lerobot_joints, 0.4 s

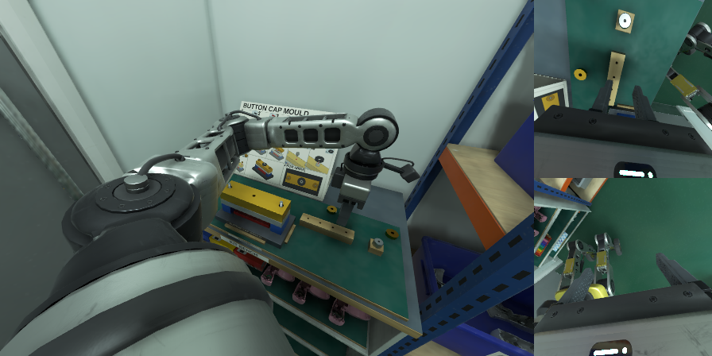R joints 150 89 -106 143 -52 114 -118, 200 -299 1053, 0 0 -100, 0 -100 0, 110. L joints 80 55 -73 113 89 -101 -3, 402 231 934, -1 1 -100, -86 -50 0, 36. Torso joints 362. Base. Head 58 35. Camera 87 75 1252, 43 69 -58, 85 -53 0
{"right_j1.pos": 150.3, "right_j2.pos": 89.5, "right_j3.pos": -106.0, "right_j4.pos": 143.2, "right_j5.pos": -51.8, "right_j6.pos": 114.3, "right_j7.pos": -117.8, "right_grip.pos": 100, "left_j1.pos": 80.2, "left_j2.pos": 55.5, "left_j3.pos": -72.6, "left_j4.pos": 113.4, "left_j5.pos": 88.8, "left_j6.pos": -101.3, "left_j7.pos": -2.8, "left_grip.pos": 33, "t1.pos": 361.7, "forward.pos": 0.0, "left.pos": 0.0, "turn_left.pos": 0.0, "pan.pos": 58.1, "tilt.pos": 35.3}

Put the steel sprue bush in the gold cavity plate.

{"right_j1.pos": 150.3, "right_j2.pos": 89.4, "right_j3.pos": -105.9, "right_j4.pos": 143.2, "right_j5.pos": -51.6, "right_j6.pos": 114.3, "right_j7.pos": -117.7, "right_grip.pos": 100, "left_j1.pos": 78.4, "left_j2.pos": 38.4, "left_j3.pos": -76.0, "left_j4.pos": 97.4, "left_j5.pos": 81.8, "left_j6.pos": -98.0, "left_j7.pos": -2.6, "left_grip.pos": 33, "t1.pos": 361.7, "forward.pos": 0.0, "left.pos": 0.0, "turn_left.pos": 0.0, "pan.pos": 57.9, "tilt.pos": 35.3}
